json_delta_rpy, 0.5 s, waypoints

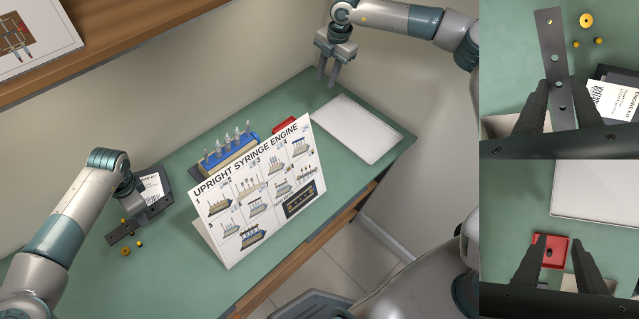R 720 -323 220, 0 0 -100, -98 -18 0, 38. L 599 391 141, -1 0 -100, 98 19 -1, 33. Base. Camera 138 333 977, 49 -27 -83, -49 -87 0

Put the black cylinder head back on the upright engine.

{"right": {"position": {"x": -0.7, "y": -0.6, "z": 0.4}, "rotation": {"roll": 0.2, "pitch": 0.0, "yaw": 0.0}}, "left": {"position": {"x": 56.4, "y": -130.4, "z": 66.1}, "rotation": {"roll": 0.1, "pitch": -0.6, "yaw": 0.0}, "grip": 0.19}, "base": {"forward": 0.1, "left": -0.1, "turn_left": 0.0}}
